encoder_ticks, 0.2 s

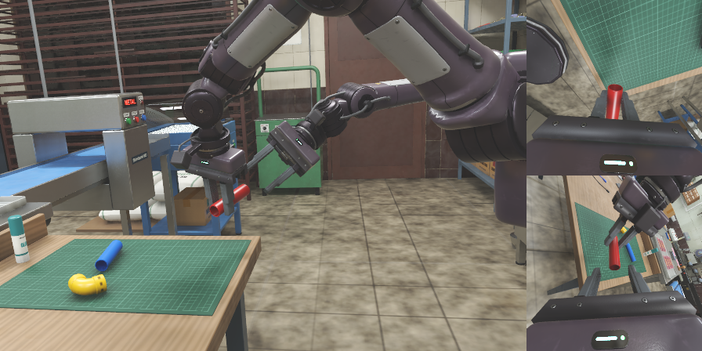R joints 97 0 -97 75 -23 11 -144, 505 311 139, 9 87 -49, 57 36 74, 50. L joints -11 132 -3 103 -42 39 59, 488 415 104, 22 -19 -96, 92 37 13, 24. Torso joints 566. Camera -213 796 340, 80 -55 -22, -58 -81 -6
3154,2045,946,2907,1783,2179,406,50,1925,3548,2012,3219,1574,2490,2717,24,566

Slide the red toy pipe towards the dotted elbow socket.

3156,2047,947,2912,1783,2176,407,50,1927,3548,2011,3220,1573,2490,2717,1,566
